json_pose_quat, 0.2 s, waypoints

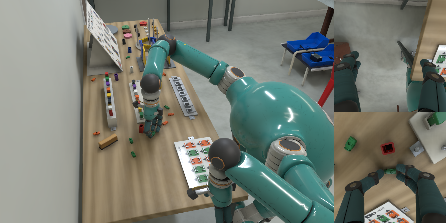R 485 -114 819, 0 -1 -100, -59 -81 1, 25, tips 0 -22 145, 12 20 147, -12 21 146. L 388 361 915, -1 0 -100, 0 -100 0, 126, tips 0 75 145, 12 -74 147, -12 -74 147. Base. Camera 608 800 1640, -16 -77 -61, -98 20 0
{"right": {"position": [0.485, -0.114, 0.819], "rotation": [0.003, 0.951, -0.311, 0.000], "gripper": 0.025, "thumb": [0.000, -0.022, 0.145], "index": [0.012, 0.020, 0.147], "middle": [-0.012, 0.021, 0.146]}, "left": {"position": [0.388, 0.361, 0.915], "rotation": [0.002, -1.000, -0.001, 0.004], "gripper": 0.126, "thumb": [0.000, 0.075, 0.145], "index": [0.012, -0.074, 0.147], "middle": [-0.012, -0.074, 0.147]}, "base": [0.000, 0.000, 0.000]}

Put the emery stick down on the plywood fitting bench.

{"right": {"gripper": 0.021, "thumb": [0.000, -0.020, 0.145], "index": [0.012, 0.019, 0.147], "middle": [-0.012, 0.020, 0.146]}, "left": {"position": [0.388, 0.361, 0.914]}}
